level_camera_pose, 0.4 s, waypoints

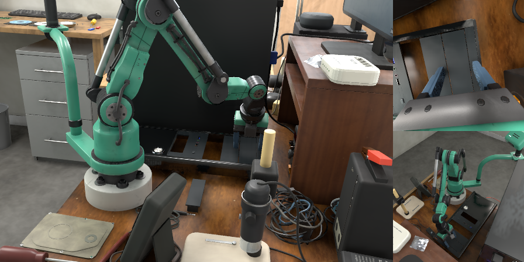R 148 420 850, 5 94 34, 99 0 -14, 51. Camera 481, 2 42 91, 100 -4 0
R537605462505594534599500486051

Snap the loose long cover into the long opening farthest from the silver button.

R538604462503598517599499486013
